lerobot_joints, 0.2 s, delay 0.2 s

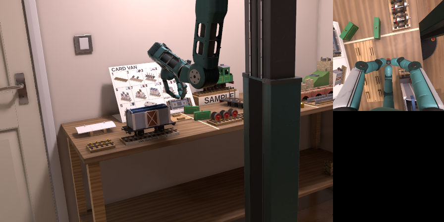R joints 60 4 111 -49 -88 -140, 133 -352 144, -31 -9 -95, 40 89 -22, 9, tips 0 -15 152, 13 7 152, -8 5 151. Torso joints 773. Base. Camera 448 1103 436, -16 -96 -24, -98 18 -7
{"j1.pos": 60.2, "j2.pos": 3.5, "j3.pos": 111.3, "j4.pos": -48.8, "j5.pos": -87.9, "j6.pos": -140.0, "grip.pos": 6, "thumb_x.pos": 0.0, "thumb_y.pos": -14.5, "thumb_z.pos": 152.2, "index_x.pos": 12.8, "index_y.pos": 7.4, "index_z.pos": 152.0, "middle_x.pos": -8.4, "middle_y.pos": 4.9, "middle_z.pos": 150.7, "t1.pos": 772.7, "forward.pos": 0.0, "left.pos": 0.0, "turn_left.pos": 0.0}

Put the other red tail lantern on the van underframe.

{"j1.pos": 37.6, "j2.pos": 7.2, "j3.pos": 111.1, "j4.pos": -54.9, "j5.pos": -100.8, "j6.pos": -137.1, "grip.pos": 0, "thumb_x.pos": 0.0, "thumb_y.pos": -11.6, "thumb_z.pos": 151.0, "index_x.pos": 9.8, "index_y.pos": 4.9, "index_z.pos": 150.6, "middle_x.pos": -8.0, "middle_y.pos": 4.9, "middle_z.pos": 150.5, "t1.pos": 772.7, "forward.pos": 0.0, "left.pos": 0.0, "turn_left.pos": 0.0}
